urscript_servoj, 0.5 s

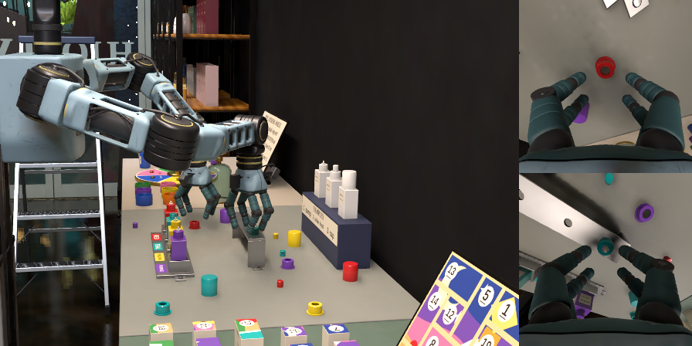R joints 71 31 -80 89 -106 90 -66, 500 -113 97, 0 0 -100, 53 -85 0, 36, tips 19 -26 131, 19 25 131, -19 26 131, -19 -25 131. L joints 99 52 -127 115 -102 63 -148, 414 236 44, 4 7 -100, -85 53 0, 52, tips 19 34 131, 19 -34 131, -19 -34 131, -19 34 131. Torso joints 797. Base. Camera 238 -1669 523, 18 97 -19, 98 -18 2
servoj([1.2347, 0.5401, -1.3896, 1.5548, -1.8573, 1.5670, -1.1453]) # right
rq_move(174) # right
set_thumb([0.019, -0.026, 0.131]) # right
set_index([0.019, 0.025, 0.131]) # right
set_middle([-0.019, 0.026, 0.131]) # right
set_ring([-0.019, -0.025, 0.131]) # right
servoj([1.7349, 0.9160, -2.2250, 2.0006, -1.7875, 1.0985, -2.5759]) # left
rq_move(136) # left
set_thumb([0.019, 0.034, 0.131]) # left
set_index([0.019, -0.034, 0.131]) # left
set_middle([-0.019, -0.034, 0.131]) # left
set_ring([-0.019, 0.034, 0.131]) # left
set_torso([0.797])
set_base([0.000, 0.000, 0.0000])

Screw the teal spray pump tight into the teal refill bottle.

servoj([1.2312, 0.5379, -1.4130, 1.5297, -1.8582, 1.5377, -1.3541]) # right
rq_move(168) # right
set_thumb([0.019, -0.027, 0.132]) # right
set_index([0.019, 0.027, 0.131]) # right
set_middle([-0.019, 0.028, 0.131]) # right
set_ring([-0.019, -0.027, 0.131]) # right
rq_move(135) # left
set_thumb([0.018, 0.035, 0.131]) # left
set_base([0.000, 0.000, 0.0001])
